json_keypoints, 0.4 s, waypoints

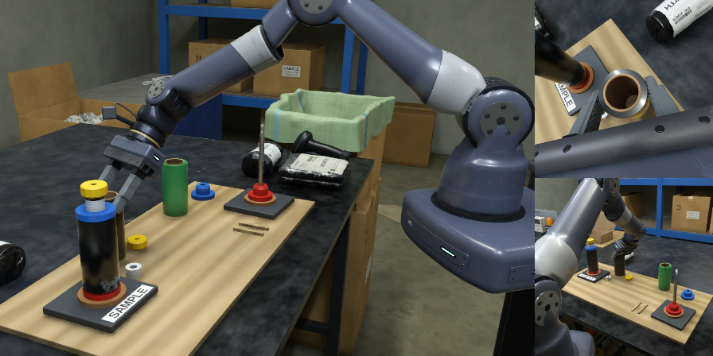R 713 -186 136, 57 36 -74, 53 -85 -1, 57. Base. Camera 715 761 509, -29 -90 -33, -95 30 3
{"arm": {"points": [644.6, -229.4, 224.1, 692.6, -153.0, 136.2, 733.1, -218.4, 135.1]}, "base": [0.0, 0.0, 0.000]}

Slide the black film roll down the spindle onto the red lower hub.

{"arm": {"points": [586.8, -261.5, 288.1, 636.5, -187.5, 200.2, 674.2, -247.7, 199.5]}, "base": [0.7, 0.3, 0.000]}
